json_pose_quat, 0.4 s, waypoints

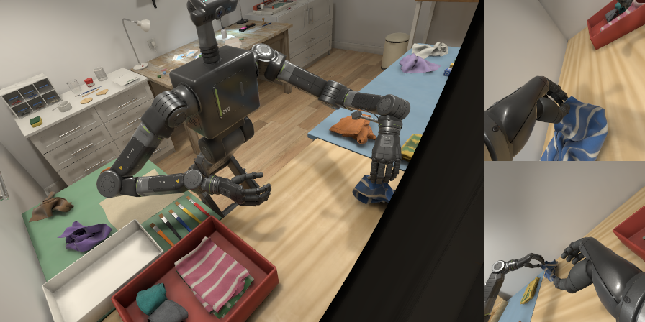R 362 -163 1001, 41 91 -9, 91 -41 0, 46, tips 15 17 125, 21 77 125, 4 78 125, -12 78 122, -27 80 109. L 596 99 948, 9 -21 -97, -36 91 -23, 0, tips 16 -45 121, 21 -59 125, 4 -58 125, -12 -53 122, -27 -55 109. Base. Camera 841 -563 1619, -63 44 -64, 68 72 -17
{"right": {"position": [0.362, -0.163, 1.001], "rotation": [0.367, -0.617, -0.402, -0.568], "gripper": 0.046, "thumb": [0.015, 0.017, 0.125], "index": [0.021, 0.077, 0.125], "middle": [0.004, 0.078, 0.125], "ring": [-0.012, 0.078, 0.122], "little": [-0.027, 0.080, 0.109]}, "left": {"position": [0.596, 0.099, 0.948], "rotation": [0.024, -0.185, 0.976, -0.112], "gripper": 0.000, "thumb": [0.016, -0.045, 0.121], "index": [0.021, -0.059, 0.125], "middle": [0.004, -0.058, 0.125], "ring": [-0.012, -0.053, 0.122], "little": [-0.027, -0.055, 0.109]}, "base": [0.000, 0.000, 0.000]}

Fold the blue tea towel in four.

{"right": {"position": [0.363, -0.163, 1.001], "index": [0.021, 0.078, 0.125], "little": [-0.027, 0.080, 0.110]}, "left": {"position": [0.575, 0.091, 1.004], "rotation": [0.029, -0.190, 0.971, -0.144], "thumb": [0.017, -0.058, 0.116], "index": [0.020, -0.048, 0.121], "middle": [0.005, -0.052, 0.122], "ring": [-0.012, -0.054, 0.122]}}
